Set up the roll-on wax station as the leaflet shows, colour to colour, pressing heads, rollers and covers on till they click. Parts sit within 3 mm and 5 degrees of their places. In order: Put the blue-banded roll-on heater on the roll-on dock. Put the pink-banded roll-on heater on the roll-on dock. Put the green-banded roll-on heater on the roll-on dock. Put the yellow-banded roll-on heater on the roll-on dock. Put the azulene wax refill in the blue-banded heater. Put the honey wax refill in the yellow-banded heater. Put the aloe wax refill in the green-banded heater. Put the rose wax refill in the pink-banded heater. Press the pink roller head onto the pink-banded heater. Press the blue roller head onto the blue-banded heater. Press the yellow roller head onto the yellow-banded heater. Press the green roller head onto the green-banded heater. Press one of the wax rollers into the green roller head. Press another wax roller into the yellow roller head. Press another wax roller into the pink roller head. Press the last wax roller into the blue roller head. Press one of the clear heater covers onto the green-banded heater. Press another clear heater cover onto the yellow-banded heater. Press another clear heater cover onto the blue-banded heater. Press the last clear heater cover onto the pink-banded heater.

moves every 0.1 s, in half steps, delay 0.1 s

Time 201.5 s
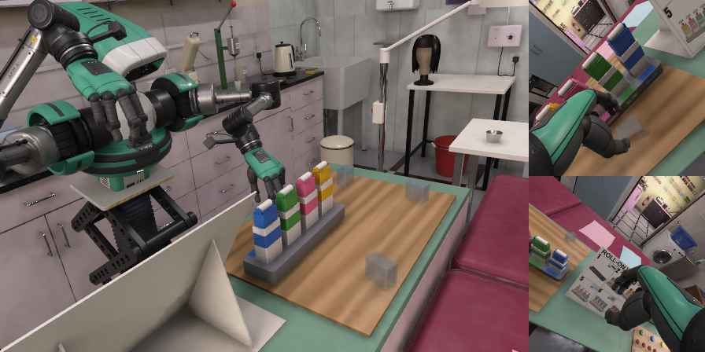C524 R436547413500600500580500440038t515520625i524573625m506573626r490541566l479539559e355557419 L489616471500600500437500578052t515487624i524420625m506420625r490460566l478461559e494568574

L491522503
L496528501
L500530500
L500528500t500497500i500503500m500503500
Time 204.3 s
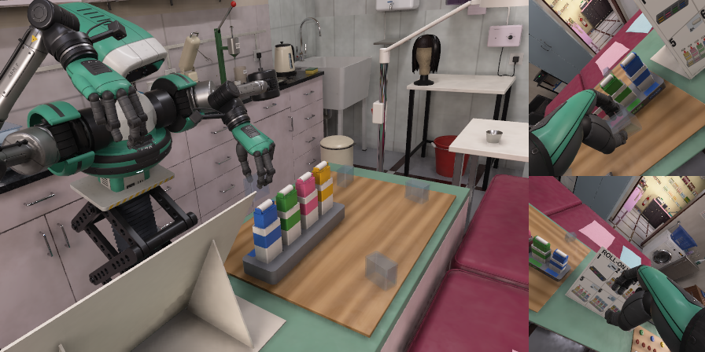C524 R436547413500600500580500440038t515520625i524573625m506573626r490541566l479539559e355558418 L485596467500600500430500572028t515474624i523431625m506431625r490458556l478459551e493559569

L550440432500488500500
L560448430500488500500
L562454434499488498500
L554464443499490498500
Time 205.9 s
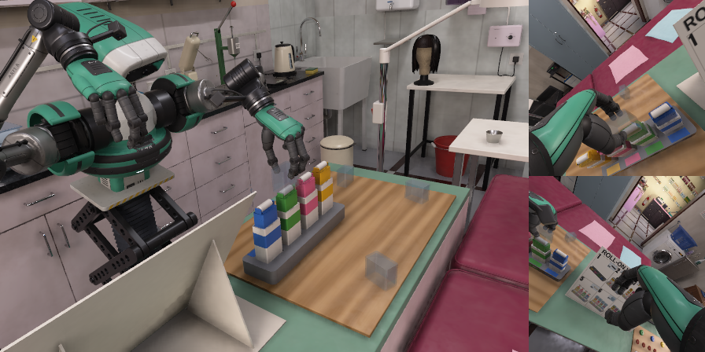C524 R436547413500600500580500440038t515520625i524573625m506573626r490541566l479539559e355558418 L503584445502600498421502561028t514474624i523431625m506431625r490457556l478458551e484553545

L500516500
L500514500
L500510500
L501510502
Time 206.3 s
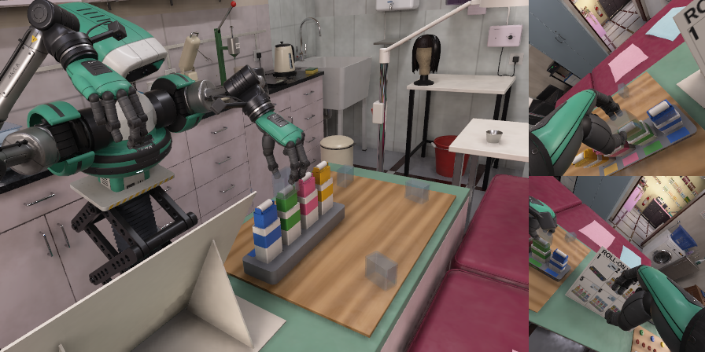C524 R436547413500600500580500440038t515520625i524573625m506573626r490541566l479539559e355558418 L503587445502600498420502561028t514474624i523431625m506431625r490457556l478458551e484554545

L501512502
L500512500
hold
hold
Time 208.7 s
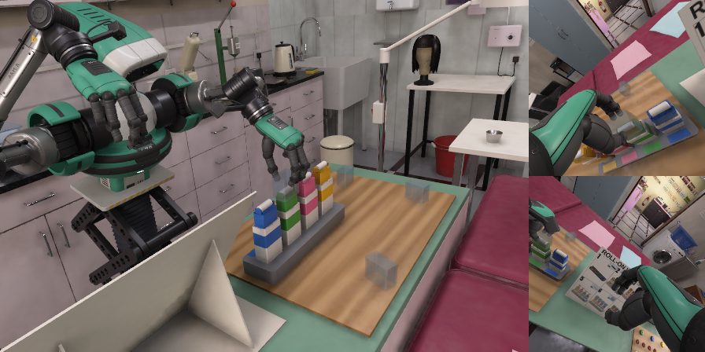C524 R436547413500600500580500440038t515520625i524573625m506573626r490541566l479539559e355558418 L503588445502600499418502557028t514475624i524432625m506431625r490457556l478458551e484554544

hold
hold
hold
L501510502
L501522502t505472490
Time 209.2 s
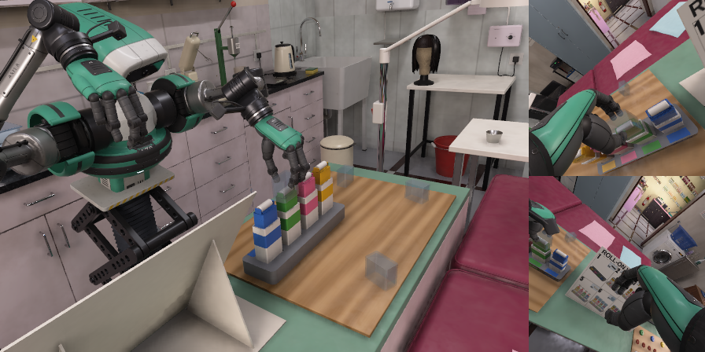C524 R436547413500600500580500440038t515520625i524573625m506573626r490541566l479539559e356558418 L502589445502600499418502557028t514475624i524432625m506431625r490457556l478458551e484554544

L500526500
L500522500
L500522500
L500524500
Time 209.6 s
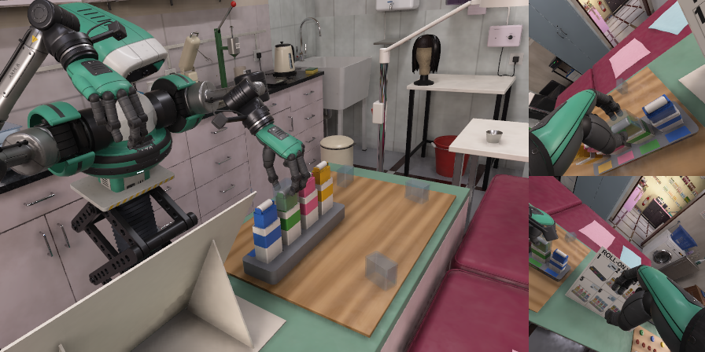C524 R436547413500600500580500440038t515520625i524573625m506573626r490541566l479539559e356558418 L502594445502600499418502557028t515475624i524432625m506432625r490457556l478458551e484556545

L500524500
L500530500
L502534499
L502536499t502472490i498514496
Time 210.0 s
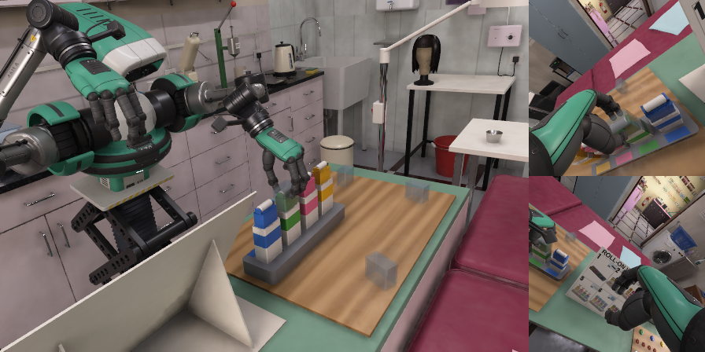C524 R435547413500600500580500440038t515520625i524573625m506573626r490541566l479539559e355558418 L502595445503600498418503557028t515474623i524432625m506431624r490457556l478458551e485558545

hold
L502534499
L502522499
L502510499
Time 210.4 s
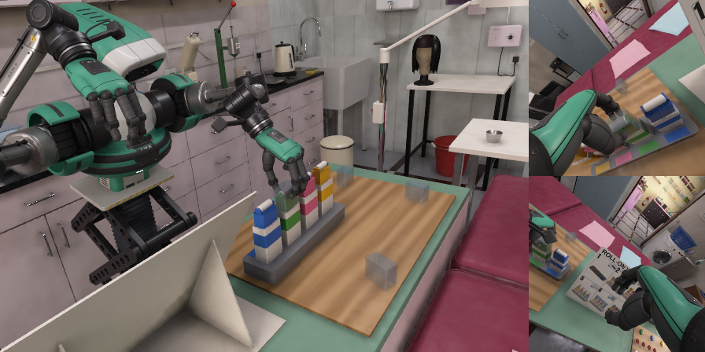C524 R435547413500600500580500440038t515520625i524573625m506573626r490541566l479539559e355558418 L502595445503600498418503557028t515474623i523431625m506431624r490457556l478458551e485558545

L502496499
L500482500
L500482500
L499484503
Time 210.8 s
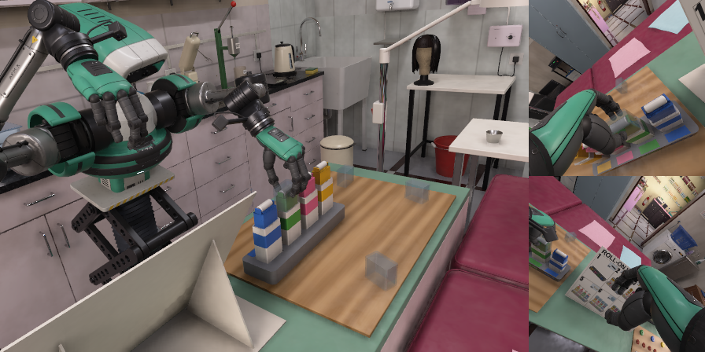C524 R436547412500600500580500440038t515520625i524573625m506573626r490541566l479539559e356558418 L503594445502600500418502557028t515474623i523431625m506431625r490457556l478458551e485558545

hold
hold
hold
L500506500500504500500
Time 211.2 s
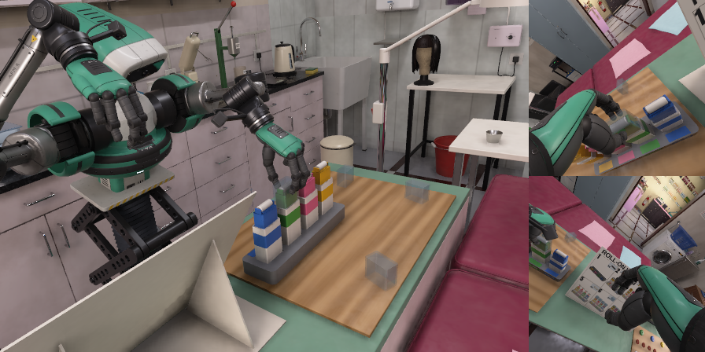C524 R436547413500600500580500440038t515520625i524573625m506573626r490541566l479539559e356558418 L502593445502600499418502557028t515474623i523431625m506431625r490457556l478458551e485557545

L500512500500506500500t502479494i499511497m500511496
L500510500t501493498i500504499m500504499
Lt500501500i500499500m500499500e499494503
L498500501t500501500i500498500
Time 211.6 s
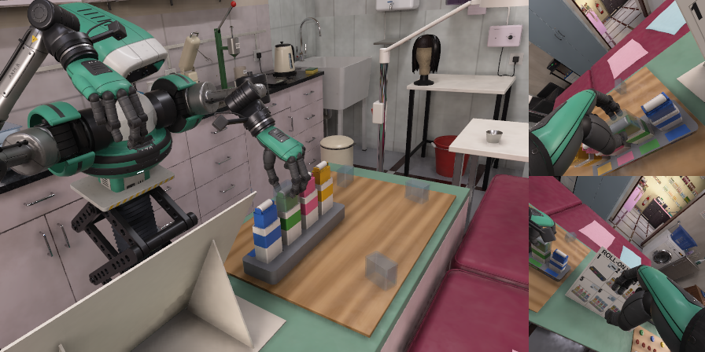C524 R436547413500600500580500440038t515520625i524573625m506573626r490541566l479539559e356558418 L503595445502600499419502559030t515475623i524431625m506431625r490457556l478458551e485558545

Lt500501500i500498500m500498500
Lt500501500i500498500m500498500
Lt500506500i500495500m500494500r500501501l500501501
Lt500507500i500494500m500493500r500500503
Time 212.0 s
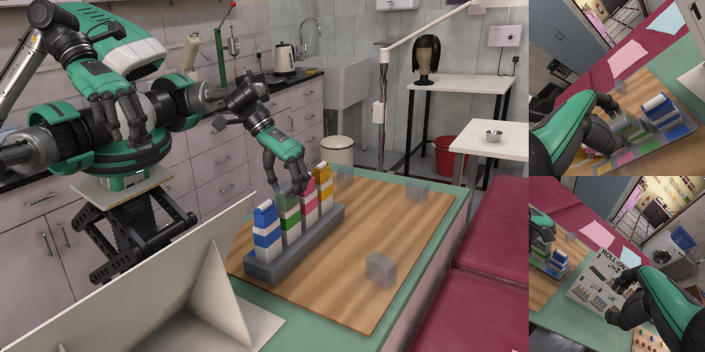C524 R436547413500600500580500440038t515520625i524573625m506573626r490541566l479539559e355557419 L502595445502600499419502559034t515477624i524428625m506428625r490457556l478458551e485557546

Lm500495500r500501504l501502505
Lt500503501r501503504l501501503
L500494500r500502506l501501506
L500472500
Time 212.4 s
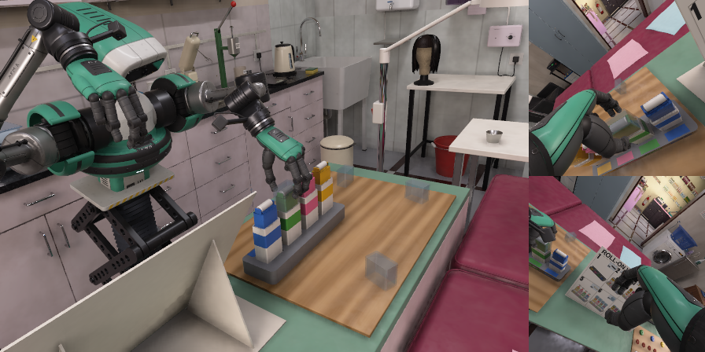C524 R436547413500600500580500440038t515520625i524573625m506573626r490541566l479539559e355557418 L502595445502600499419502559047t515484624i524423625m506422625r490460561l478460555e485557546

L499446504t500502500i500497500m500498500l501501504
L503428520t500503500m500497500r500500502l500500502
L508426542l500500501
L514456571r500500501
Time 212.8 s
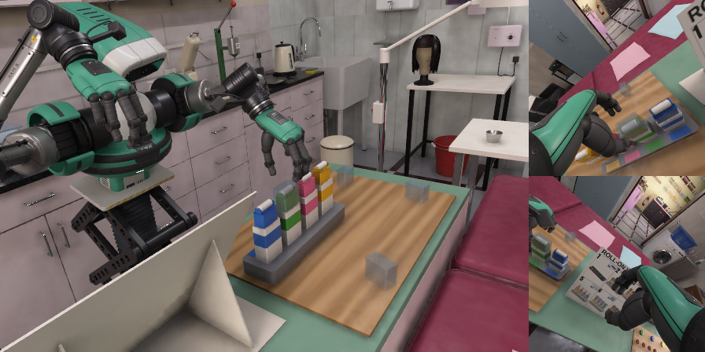C524 R435547413500600500580500440038t515520625i524573625m506573626r490541566l479539559e355557418 L503581449502600499419502559052t515486624i524420625m506420625r490460565l478461559e485552548

L518494593e534500592
L522522605501502502500e535512604
L524532604e528520603
L521536603e519524602
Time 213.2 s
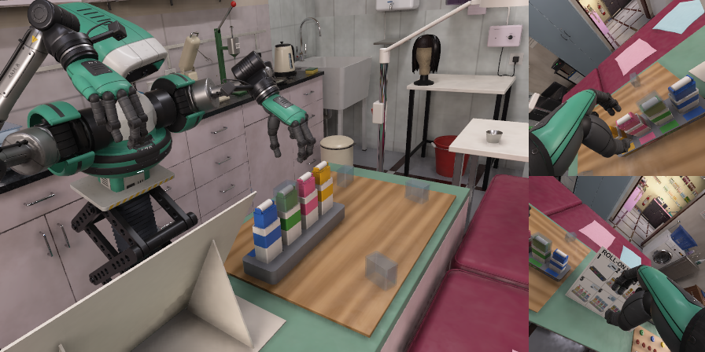C524 R436547413500600500580500440038t515520625i524573625m506573626r490541566l479539559e355558418 L508583469502600499420502560053t515487625i524420625m506419625r490460566l478461559e492554568

L521540601e510524602
L526536599
L533540599
L541538594
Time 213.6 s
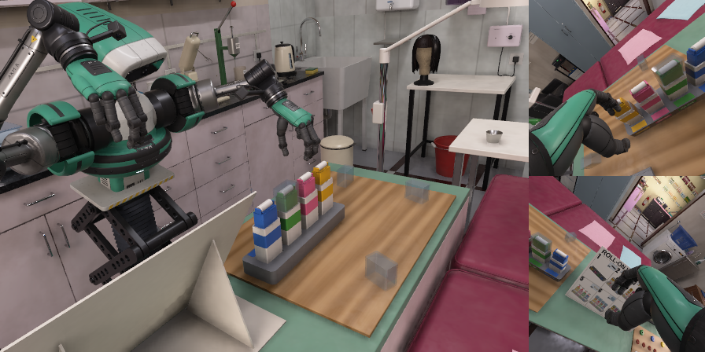C524 R435547413500600500580500440038t515520625i524573625m506573626r490541566l479539559e355558418 L513590487502600499420502560053t515487625i524420625m506419625r490460566l478461559e493558585

L552540588503502501500
L562540580
L569540575
L573538570501500502500
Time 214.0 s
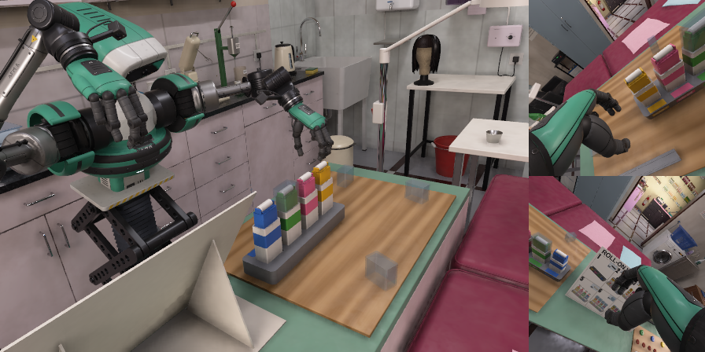C524 R436547413500600500580500440038t515520625i524573625m506573626r490541566l479539559e355558418 L524598505501600499421501561053t515487625i524420625m506419625r490460566l478461559e491564602

L578538566e484508539
L580538565
L578536566
L572534561
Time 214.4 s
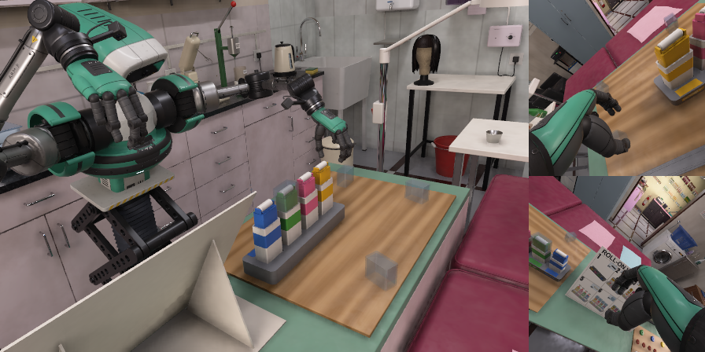C524 R436547413500600500580500440038t515520625i524573625m506573626r490541566l479539559e356558418 L541606518500600500421500561053t515487625i524420625m506419625r490460566l478461559e487567611

L563534554500502500500
L546534539
L527532522
L512518509
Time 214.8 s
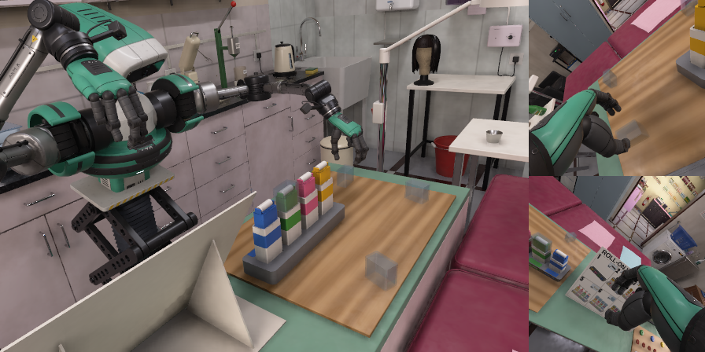C524 R436547413500600500580500440038t515520625i524573625m506573626r490541566l479539559e356558418 L553614528500600500421500562053t515487625i524420625m506419625r490460566l478461559e486569614

hold
hold
hold
hold
L489508504
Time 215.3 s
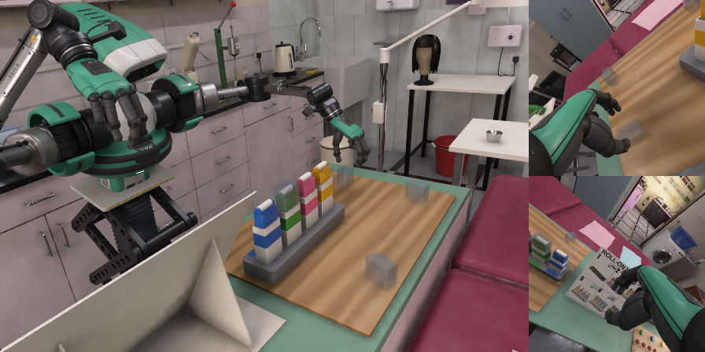C524 R436547413500600500580500440038t515520625i524573625m506573626r490541566l479539559e356558418 L553615529500600500421500561053t515487625i524420625m506419625r490460566l478461559e486570614

L482518509502498499500
L484526508
L493528505
L500530500
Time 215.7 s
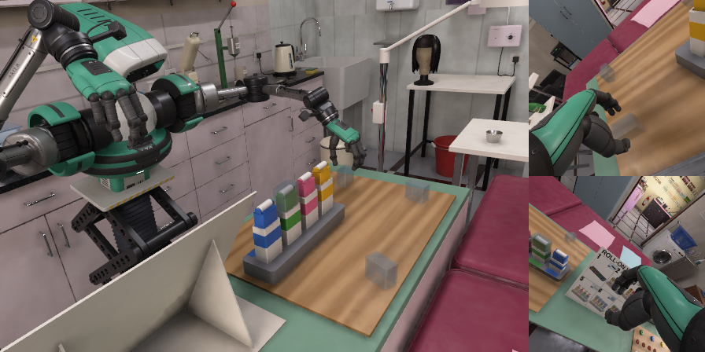C524 R436547413500600500580500440038t515520625i524573625m506573626r490541566l479539559e356558418 L551619530501600501421500561053t515487625i524420625m506419625r490460566l478461559e485571616

L500528500t500497500i500503500m500503500
L500518500t500494500i500505500m500505500
L500510500
L500502500t500498500i500501500m500501500
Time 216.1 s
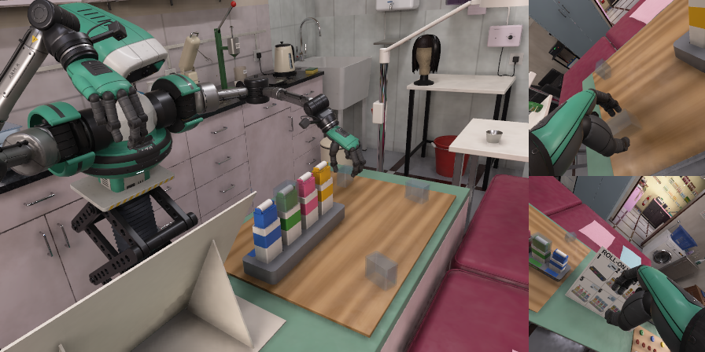C524 R436547413500600500580500440038t515520625i524573625m506573626r490541566l479539559e356558418 L551624530500600501421500561046t515484625i524423625m506423625r490460566l478461559e485572616

Lt501490498i500505499m500505499r500500499l501500499
Lt500496500i500504500m500504500r500500501l501500500
Lt500492500i500509500m500510500
Lt500500501i500500501m501500500r500500501
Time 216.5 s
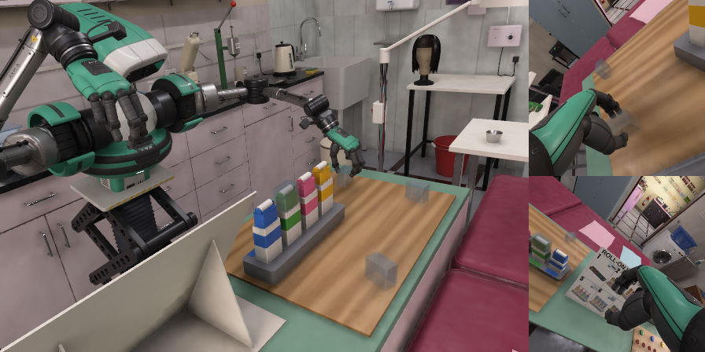C524 R436547413500600500580500440038t515520625i524573625m506573626r490541566l479539559e356558418 L551624530500600501421500561033t515477624i524429625m506428625r490460566l479461559e485572616

Lt501489498i499504500m500504499r500500498l500500499
Lt502478494i499508498m500508497r500500497l500500497
Lt503472490i498514496m499513495
Lr500500497
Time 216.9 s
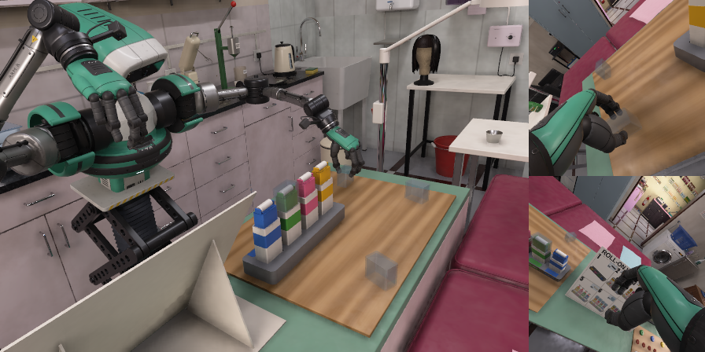C524 R436547413500600500580500440038t515520625i524573625m506573626r490541566l479539559e356558418 L551624530500600501421500561029t515473624i523429625m506429625r490460564l479461557e485572616

Lt502473491i498516496m499515495r500500497l501499498
Li499516496l501499498
Lr500500497l501499498
Lt502473490l500500498
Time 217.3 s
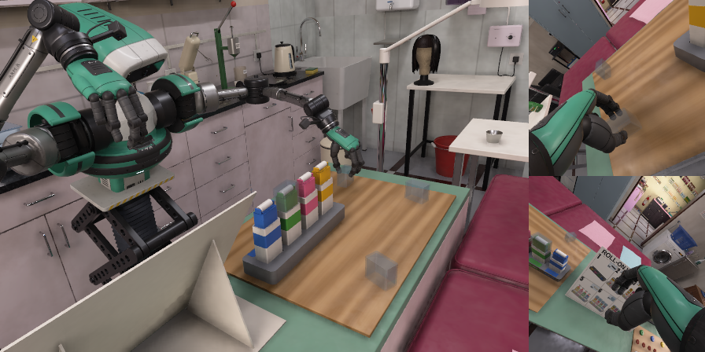C524 R436547413500600500580500440038t515520625i524573625m506573626r490541566l479539559e356558418 L551624530500600501421500561028t515473624i523430625m506430625r490460561l479460555e485572616

L500494500r500499497l500500498
L500474500
L497448497r500499498l500499498
L490426484e504478492
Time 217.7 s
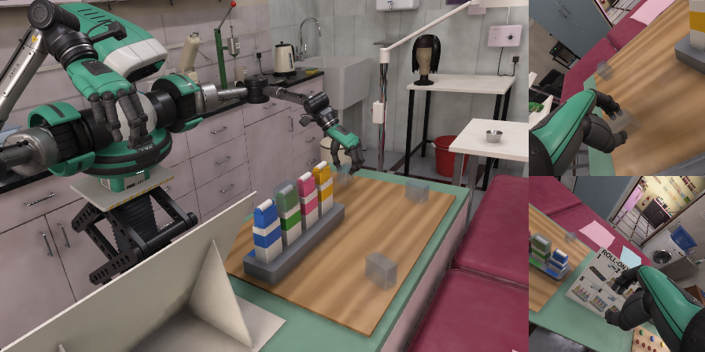C524 R436547413500600500580500440038t515520625i524573625m506573626r490541566l479539559e356558418 L551619530500600500421500561028t515473624i523430625m506430625r490459558l479459552e485571616

L484414465e512474479
L476416445500502500500r500499499l500499499e519476464
L469430430e521480457
L466436421
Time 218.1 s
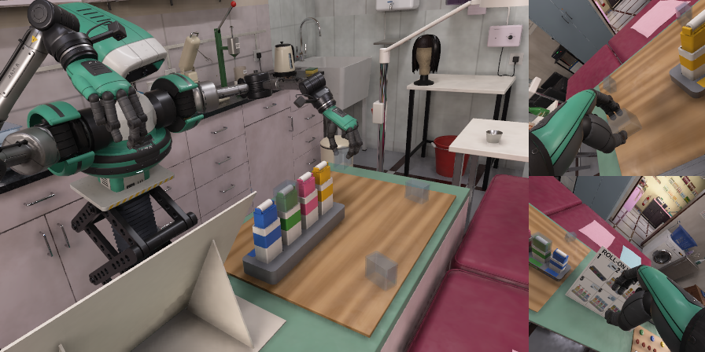C524 R436547413500600500580500440038t515520625i524573625m506573626r490541566l479539559e355558418 L546603519501600500421500561028t515473624i523430625m506430625r490458557l478458551e488566610

L463442420r499499499
L463444420
L465442417
L464442415
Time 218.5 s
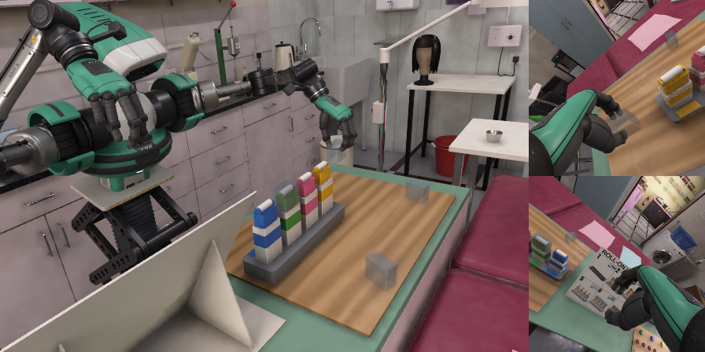C524 R436547413500600500580500440038t515520625i524573625m506573626r490541566l479539559e355558418 L539592505500600501421500561028t515473624i524430625m506430625r490458556l478458551e491563600

L465444417498502501500e509468429
L463444418
L463448420
L465464423499500498500
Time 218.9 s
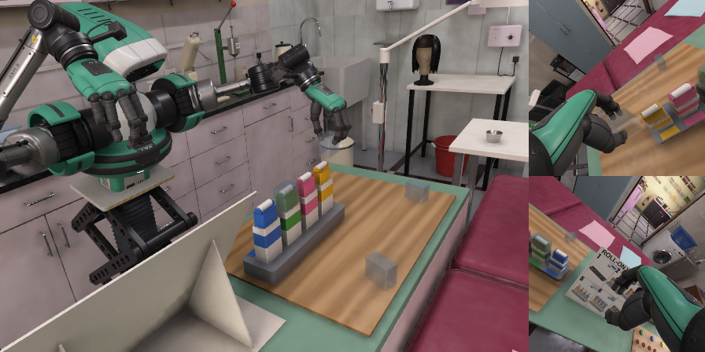C524 R436547413500600500580500440038t515520625i524573625m506573626r490541566l479539559e355558418 L532581487500600500422500562028t515473624i524430625m506430625r489458556l478458551e493557585

L471484434
L481510458
L491528482
L499524498
